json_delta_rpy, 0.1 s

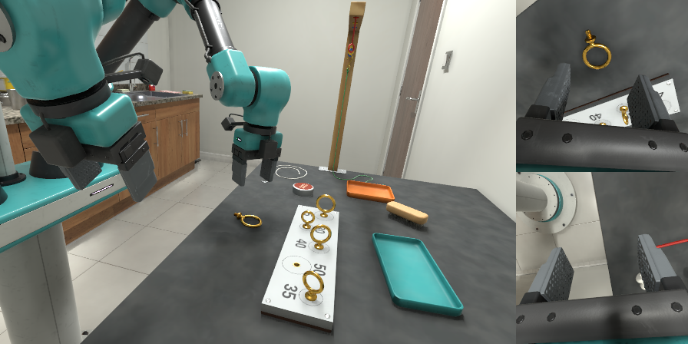R 520 -226 198, 0 39 -92, 100 0 -1, 72. L 607 90 110, -8 2 -100, 63 78 -4, 65. Camera 773 -498 331, -24 91 -33, 96 28 6

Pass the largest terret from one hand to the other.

{"left": {"position": {"x": -8.3, "y": -2.6, "z": -3.6}, "rotation": {"roll": 0.7, "pitch": 0.1, "yaw": 7.3}}}
